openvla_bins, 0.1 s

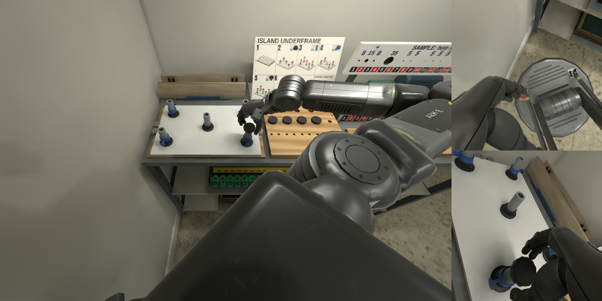R 89 -90 645, 0 59 81, -65 -61 45, 54, tips 15 12 125, 23 81 126, 6 81 126, -10 40 66, -21 39 59. L -184 449 450, 68 55 49, 56 3 -83, 96, tips 15 12 123, 21 -106 124, 4 -106 125, -13 -107 122, -28 -104 102. Base. Head -46 54. Camera 1418, 1 -58 -81

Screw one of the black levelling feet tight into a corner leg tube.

129 128 128 128 112 106 144 128 128 128 128 128 128 128 128 128 128 128 128 128 128 128 128 128 128 128 128 128 255 128 128 128 128 128 128 128 128 128 128 128 128 128 128 128 128 128 128 128 128
